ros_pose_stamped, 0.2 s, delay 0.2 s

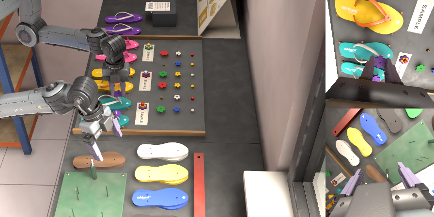R 545 -89 1005, 23 8 -97, 1 -100 -8, 94. L 352 237 883, 0 0 -100, 89 47 0, 29. Base. Camera 1195 -847 2080, -37 62 -69, 87 50 -1
right_pose: {position: {x: 0.5446, y: -0.0887, z: 1.0049}, orientation: {x: -0.992, y: 0.000, z: -0.118, w: 0.039}}
right_gripper: {position: 0.0940}
left_pose: {position: {x: 0.3516, y: 0.2374, z: 0.8834}, orientation: {x: 0.517, y: 0.856, z: -0.002, w: 0.001}}
left_gripper: {position: 0.0287}
base: {forward: 0.0000, left: 0.0000, turn_left: 0.000}

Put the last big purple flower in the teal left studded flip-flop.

right_pose: {position: {x: 0.5446, y: -0.0886, z: 1.0049}, orientation: {x: -0.992, y: 0.000, z: -0.118, w: 0.039}}
left_pose: {position: {x: 0.3514, y: 0.2374, z: 0.8672}, orientation: {x: 0.517, y: 0.856, z: -0.002, w: 0.001}}
left_gripper: {position: 0.0238}
base: {forward: -0.0001, left: 0.0000, turn_left: 0.000}
